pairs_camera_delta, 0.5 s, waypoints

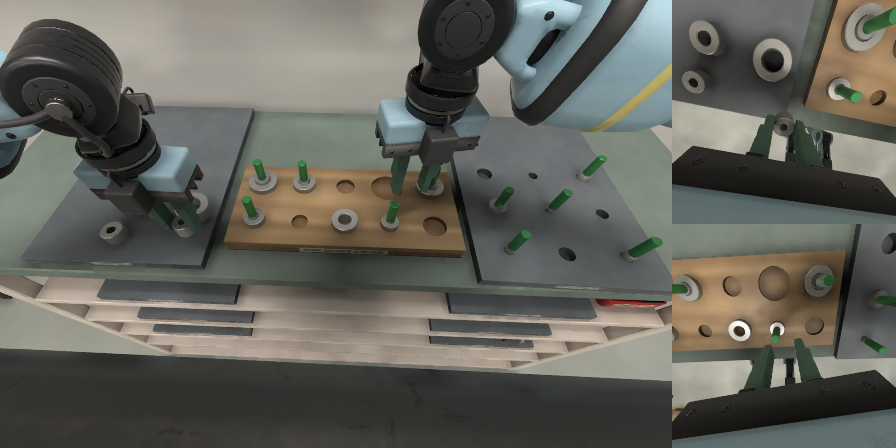R 106 -59 410, 0 56 83, 99 -11 8, 30. L -224 -4 414, 0 56 83, 100 4 -3, 27. Base. Head 3 56. Camera 438, 0 -56 -83

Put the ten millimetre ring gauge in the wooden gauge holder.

R: position x=+196 y=-16 z=+18 rotation rx=+0.4 ry=+6.9 rz=+10.5 | L: position x=+136 y=-41 z=+12 rotation rx=+0.8 ry=+5.2 rz=+7.8 grip=-27 | base forward=+0 left=+0 turn_left=+0.0
